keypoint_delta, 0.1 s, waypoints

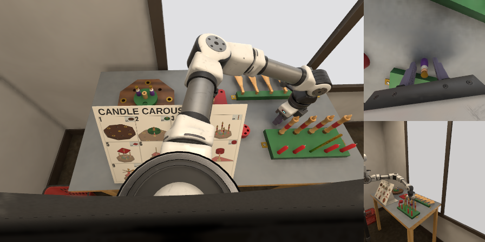R 412 630 372, 0 100 1, 85 -1 53, 42. Base. Head -2 60. Camera 653, 0 87 50, 100 0 0

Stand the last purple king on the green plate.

R501500501532500519464501477 B500500500 E500498
